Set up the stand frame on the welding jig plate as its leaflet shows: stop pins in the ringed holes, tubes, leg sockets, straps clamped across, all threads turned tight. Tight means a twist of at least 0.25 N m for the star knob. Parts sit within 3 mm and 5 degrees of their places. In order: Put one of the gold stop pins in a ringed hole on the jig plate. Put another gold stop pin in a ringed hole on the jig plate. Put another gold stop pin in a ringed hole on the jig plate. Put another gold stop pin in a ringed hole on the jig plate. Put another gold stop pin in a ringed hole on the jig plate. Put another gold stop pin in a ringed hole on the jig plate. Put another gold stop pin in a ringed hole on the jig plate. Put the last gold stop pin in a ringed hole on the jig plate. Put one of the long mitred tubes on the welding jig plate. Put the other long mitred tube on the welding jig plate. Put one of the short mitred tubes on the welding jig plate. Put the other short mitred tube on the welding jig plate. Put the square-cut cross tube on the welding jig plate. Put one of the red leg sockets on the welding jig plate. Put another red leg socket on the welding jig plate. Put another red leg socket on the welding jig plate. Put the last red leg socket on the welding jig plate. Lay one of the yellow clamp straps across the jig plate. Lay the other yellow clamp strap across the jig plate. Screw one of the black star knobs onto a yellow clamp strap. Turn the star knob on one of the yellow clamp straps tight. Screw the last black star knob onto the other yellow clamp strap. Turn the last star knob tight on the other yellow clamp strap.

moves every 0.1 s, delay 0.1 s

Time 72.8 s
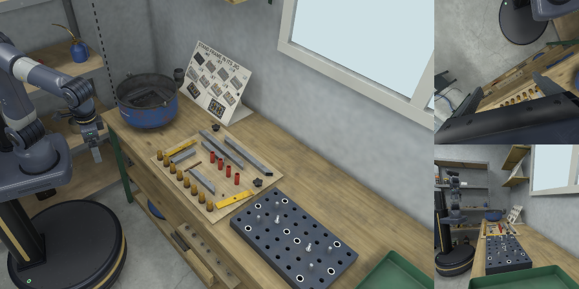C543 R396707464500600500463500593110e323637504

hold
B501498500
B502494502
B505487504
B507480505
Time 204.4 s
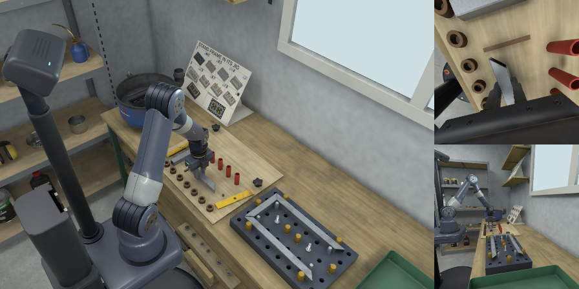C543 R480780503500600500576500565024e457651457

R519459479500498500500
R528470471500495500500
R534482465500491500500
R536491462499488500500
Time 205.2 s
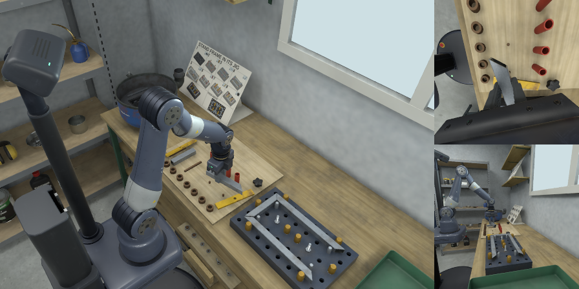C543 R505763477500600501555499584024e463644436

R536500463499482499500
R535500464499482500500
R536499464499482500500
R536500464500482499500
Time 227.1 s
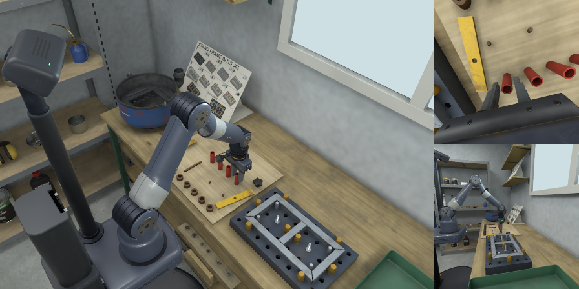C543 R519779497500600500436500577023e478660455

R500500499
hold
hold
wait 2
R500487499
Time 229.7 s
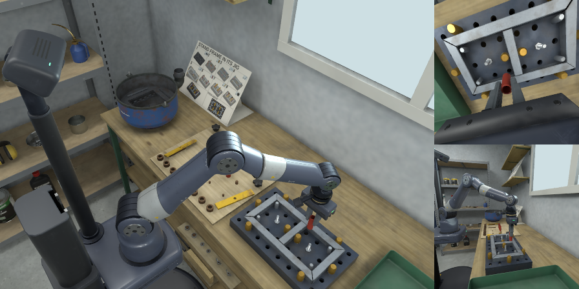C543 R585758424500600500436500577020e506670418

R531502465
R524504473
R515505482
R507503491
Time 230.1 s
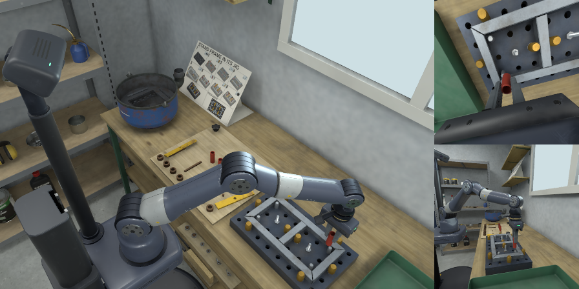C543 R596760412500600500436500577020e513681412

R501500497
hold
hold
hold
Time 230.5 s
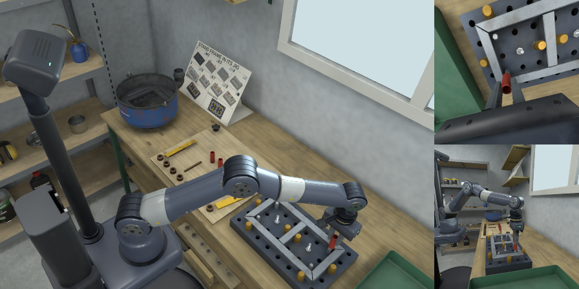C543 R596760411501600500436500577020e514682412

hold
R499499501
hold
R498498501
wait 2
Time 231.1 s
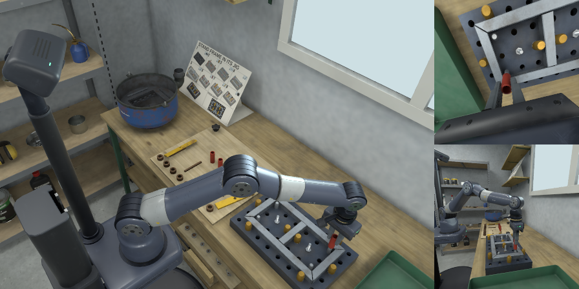C543 R596760411501600500436500577020e514681412

hold
R499506500
R499512500
R499513500
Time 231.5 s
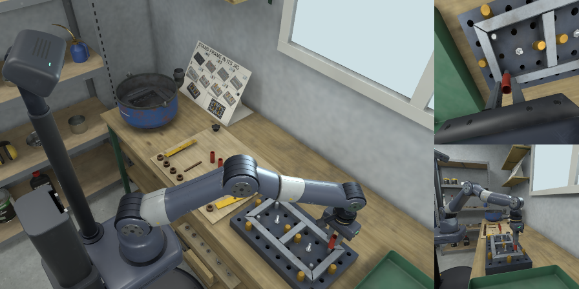C543 R596763411500600500436500577020e514682412

R500510500
R499510500
R499510500
R499510500
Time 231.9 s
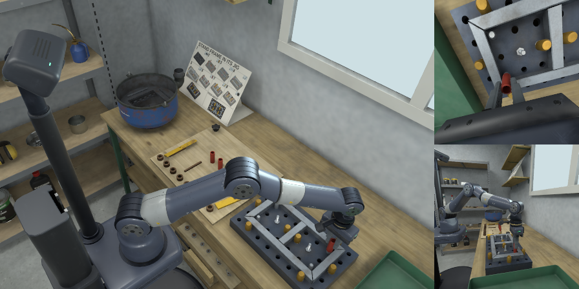C543 R596768411500600500436500577020e515684412

R499510500
R499505500
hold
hold
R499500499500500500515
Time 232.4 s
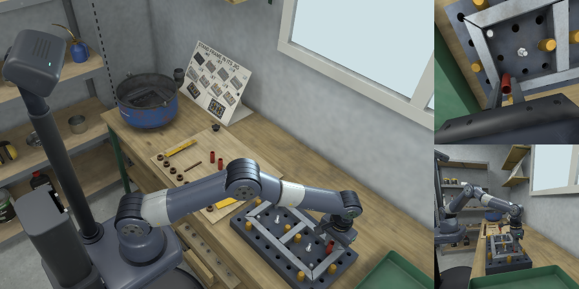C543 R596771411501600500436500577020e516685412

hold
hold
hold
hold
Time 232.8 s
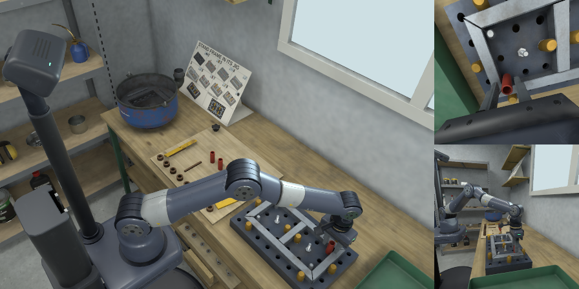C543 R596771411500600500436500577035e516685412

hold
R499487500
R499476501
R498476502
R495483504
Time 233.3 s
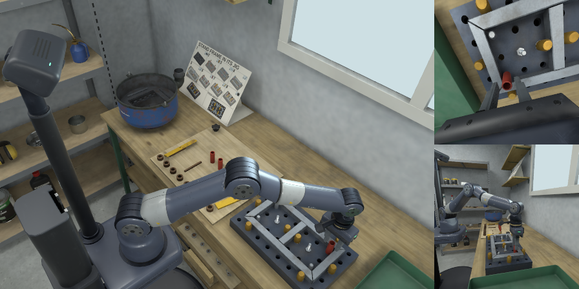C543 R596765411501600500436500577035e514682412

R487490513
R478496524
R470498533
R465498537
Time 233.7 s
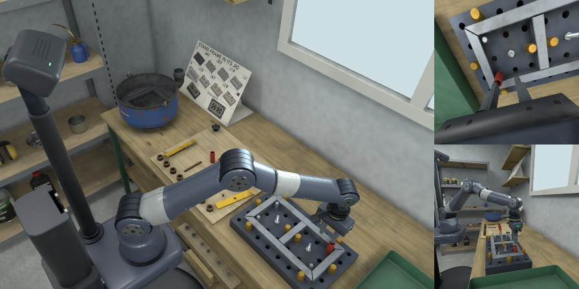C543 R589762419501600500436500577035e508673417

R463499539
R464499539
R463499540
R464499539
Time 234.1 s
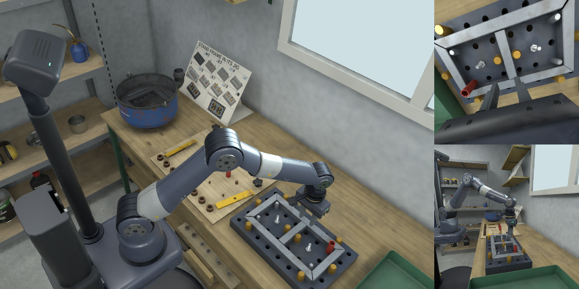C543 R574762436501600500436501577035e498663425

R464499539
R464499539
R463499540
R464499539
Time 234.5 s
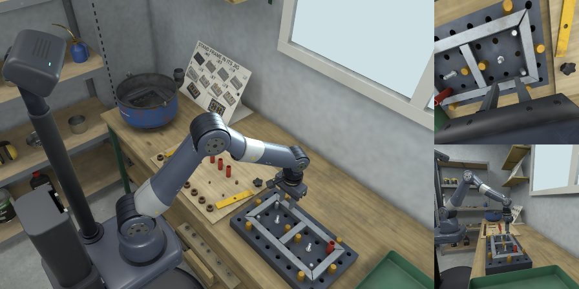C543 R558762454501600500436501577035e489657432

R465499538
R464499539501501501500
R464499539
R465500539
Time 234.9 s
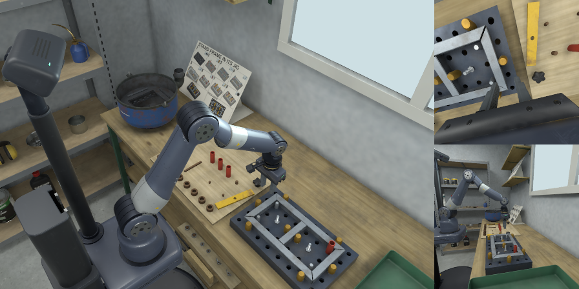C543 R542762472500600500437500578035e481654439

R465500538
R464500539
R464502538
R465504538
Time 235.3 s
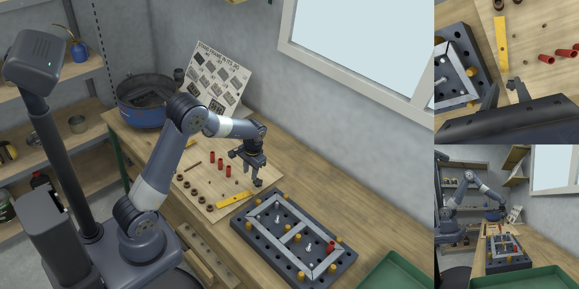C543 R527762489500600500437500578035e474653447

R466507538
R468510535
R477513524
R487514513
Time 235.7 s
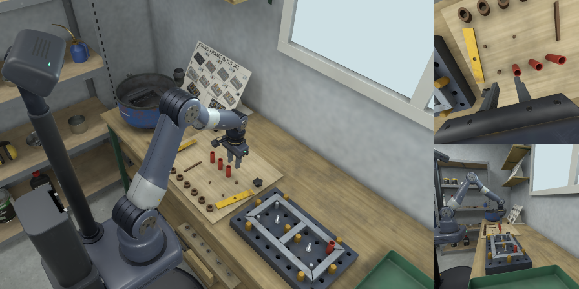C543 R513766505500600500437500578035e470655455

R494509506
hold
R500499499
hold
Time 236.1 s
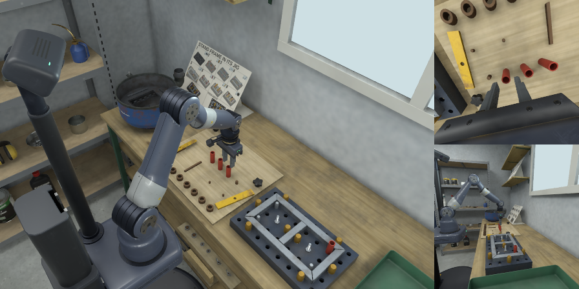C543 R511769508500600500437500578035e470656457

hold
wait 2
R501499498
hold
hold
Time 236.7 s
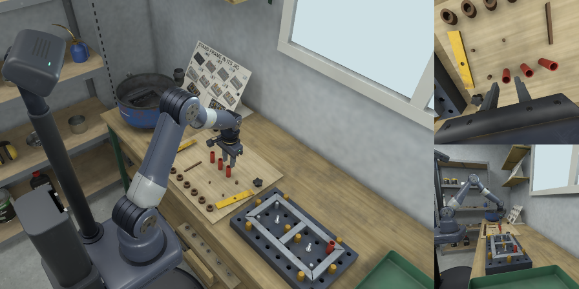C543 R511769507500600500437500578035e471656457

hold
R500508499
R500516498
R501519498
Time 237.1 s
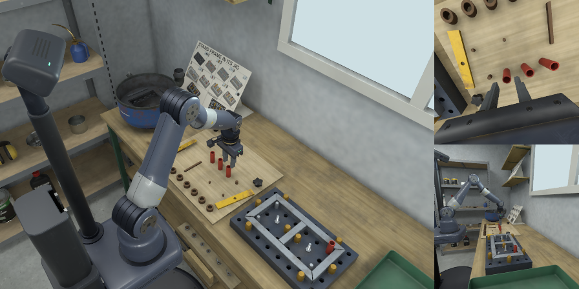C543 R511772507500600500437500578035e472658458

R501516499
R500513499
R500510499
R500505499
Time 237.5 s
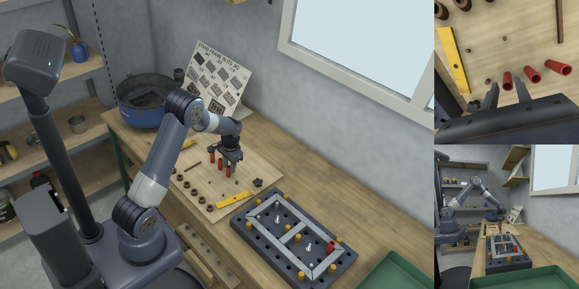C543 R511778507500600500437500578035e474661460

hold
hold
R499500499500499500465
hold
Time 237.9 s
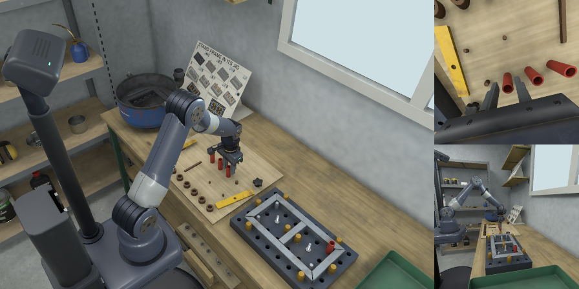C543 R511779507500600500437500578034e474661461

R500499499
hold
hold
hold
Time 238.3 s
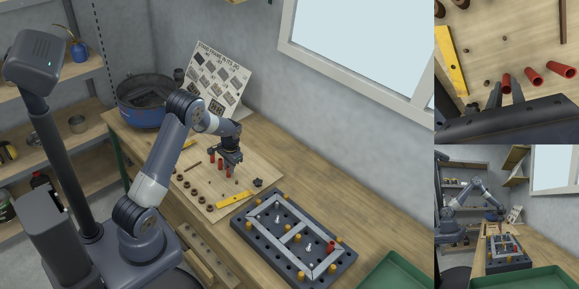C543 R511780507500600500437499577020e474661461

R501485498
R502471496
R507461487
R513458477
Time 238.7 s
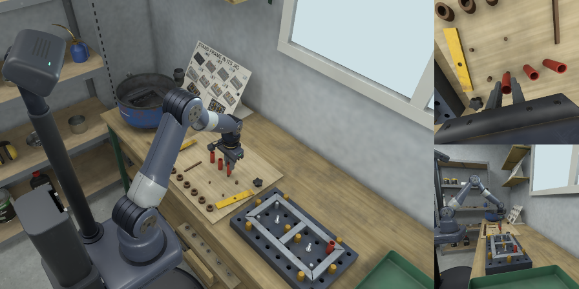C543 R513769505500600500436500577020e471656455

R518463467
R522472460
R526479455
R527486454
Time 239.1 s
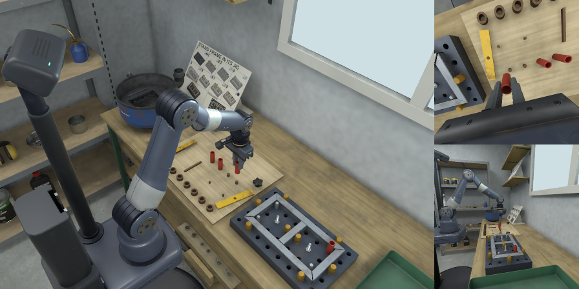C543 R522756489500600501436499577020e470649443

R528490452
R528494452
R528496452
R527498453
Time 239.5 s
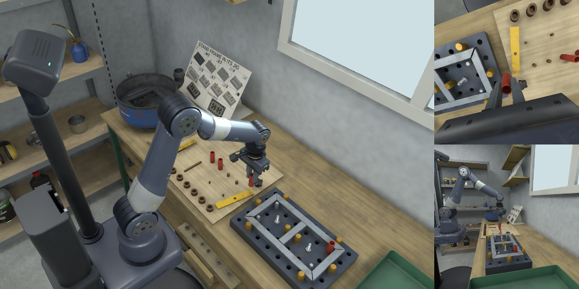C543 R536753465500600501436499577020e473648433

R528499452
R528500452
R528499451
R528499452
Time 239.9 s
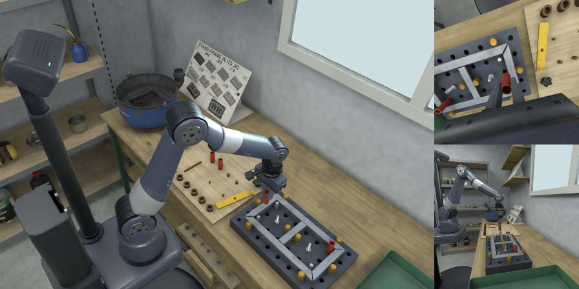C543 R547753446500600501436499577020e479649425

R528500453
R528500452
R528500451
R528500453
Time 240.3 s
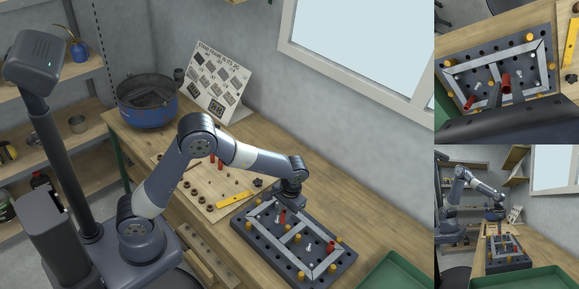C543 R561753423500600501436499577020e487652418

R528501452
R527503453
R526507454
R524510457
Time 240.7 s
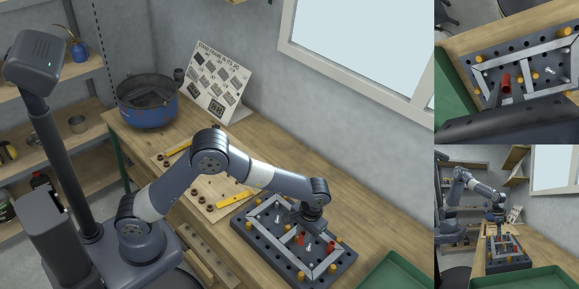C543 R571755405500600501436499577020e496660409

R518513469
R511515482
R505510492
hold
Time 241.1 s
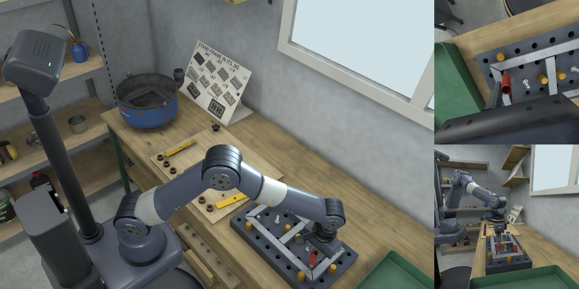C543 R577761395500600500436499577020e502666404

R499498500
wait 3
R499499501
hold
R498499501
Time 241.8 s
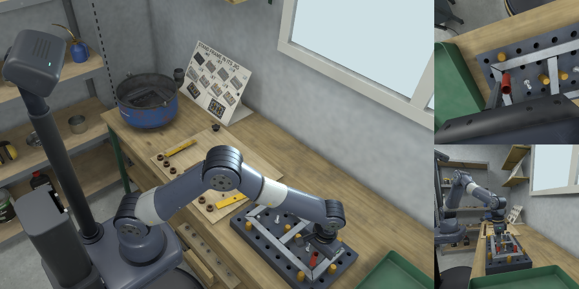C543 R577761395500600500436500577020e502666404

hold
hold
hold
R500505500
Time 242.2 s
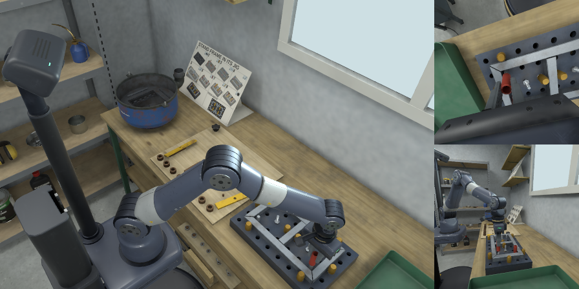C543 R577761395500600500436500577020e501665404

R500511501
R499513501
R499511500
R499511500
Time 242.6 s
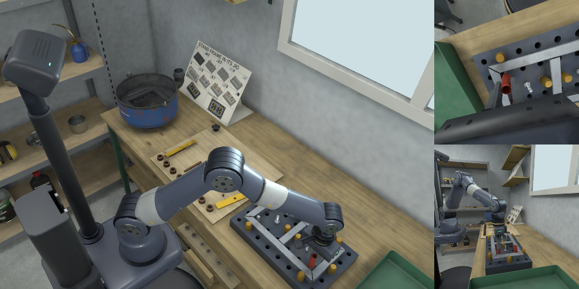C543 R577767395500600500436500577020e503667404

R499511500
R499510500
R500509500
R499506500
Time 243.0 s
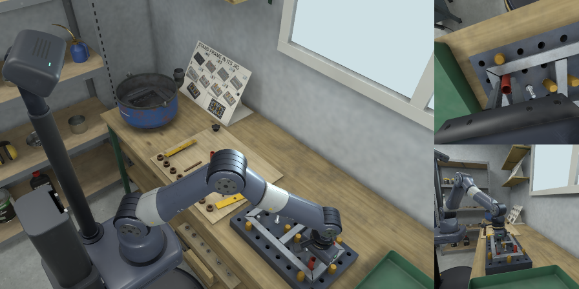C543 R577771395500600500436500577020e505669404

hold
hold
R499500500500501500515
hold
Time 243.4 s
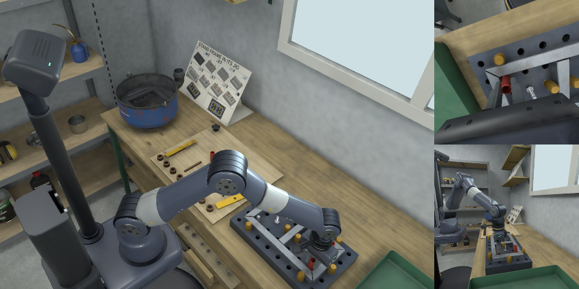C543 R577771395500600500437500578025e505669404

R499500500500500500500
hold
hold
hold
R500487500
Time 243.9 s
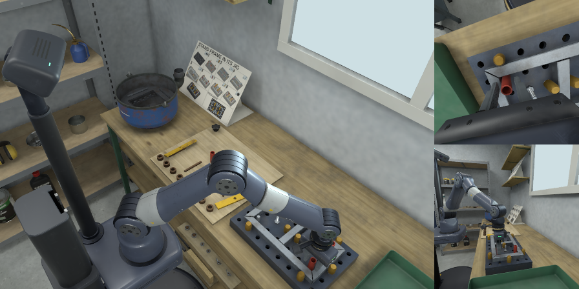C543 R577772395500600500437500578035e505669404

R500475500
R498475502
R495482506
R489490516
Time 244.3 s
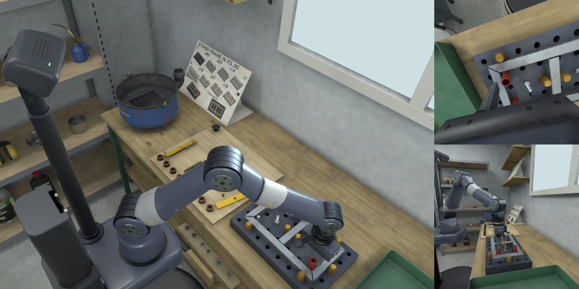C543 R576762397500600500437500578035e501665405

R483495528
R476499538
R472499544
R471499546
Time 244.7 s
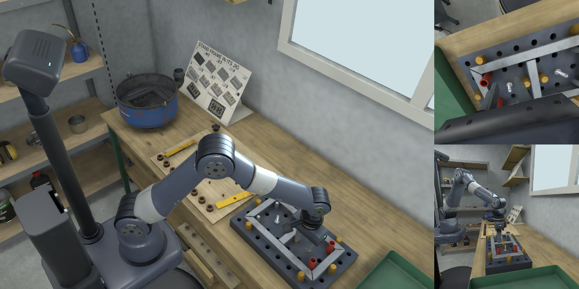C543 R567762412500600500437500578035e495659412

R471499547
R470499547
R471499545
R471500545
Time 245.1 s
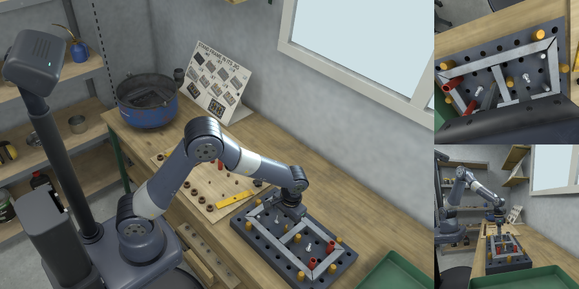C543 R554762433500600500437500578035e487653421

R471500546
R472499546
R472499545
R472499544
